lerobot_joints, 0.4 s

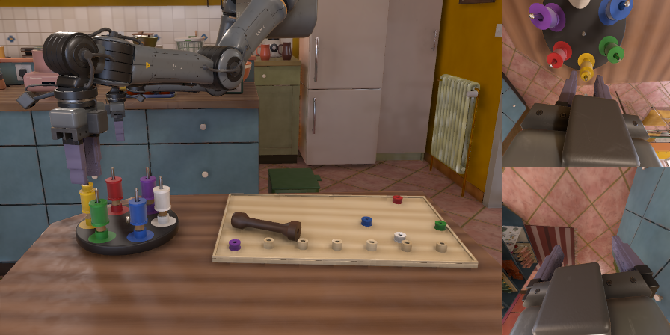R joints 11 0 2 89 0 -100 -2, 497 -261 838, 0 0 -100, 0 -100 0, 94. L joints 42 25 25 56 2 -103 114, 555 610 981, 0 0 -100, 49 87 0, 35. Torso joints 498. Base. Camera 483 1438 1247, -26 -91 -31, -96 28 -1
{"right_j1.pos": 11.1, "right_j2.pos": 0.3, "right_j3.pos": 1.9, "right_j4.pos": 88.9, "right_j5.pos": -0.2, "right_j6.pos": -100.0, "right_j7.pos": -1.7, "right_grip.pos": 100, "left_j1.pos": 41.9, "left_j2.pos": 25.3, "left_j3.pos": 24.9, "left_j4.pos": 55.7, "left_j5.pos": 2.1, "left_j6.pos": -103.3, "left_j7.pos": 113.8, "left_grip.pos": 37, "t1.pos": 498.1, "forward.pos": 0.0, "left.pos": 0.0, "turn_left.pos": 0.0}

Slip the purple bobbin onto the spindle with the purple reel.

{"right_j1.pos": 11.1, "right_j2.pos": 0.4, "right_j3.pos": 1.9, "right_j4.pos": 88.9, "right_j5.pos": -0.2, "right_j6.pos": -100.1, "right_j7.pos": -1.7, "right_grip.pos": 100, "left_j1.pos": 35.3, "left_j2.pos": 28.2, "left_j3.pos": 29.8, "left_j4.pos": 66.8, "left_j5.pos": 1.7, "left_j6.pos": -111.3, "left_j7.pos": 109.0, "left_grip.pos": 30, "t1.pos": 498.0, "forward.pos": 0.0, "left.pos": 0.1, "turn_left.pos": 0.0}
